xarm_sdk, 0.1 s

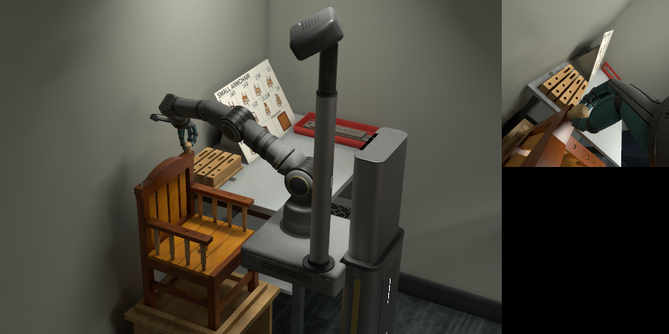R 611 -204 524, 1 1 -100, 0 -100 -1, 23, tips 12 20 104, 17 56 105, 4 55 105. Base. Camera -811 1866 1782, 43 -77 -47, -87 -49 0
arm.set_servo_cartesian([611.0, -203.9, 524.3, -179.7, -0.6, 0.1])
arm.set_gripper_position(243)
arm.move_thumb(11.6, 19.9, 104.4)
arm.move_index(17.5, 55.9, 105.1)
arm.move_middle(3.8, 55.3, 104.7)
base.move(0.0, 0.0, 0.0)

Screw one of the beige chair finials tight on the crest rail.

arm.set_servo_cartesian([611.2, -202.5, 524.8, -179.9, -0.3, -2.4])
arm.set_gripper_position(87)
arm.move_thumb(14.6, 33.0, 101.4)
arm.move_index(17.1, 47.9, 103.1)
arm.move_middle(4.0, 52.6, 103.7)
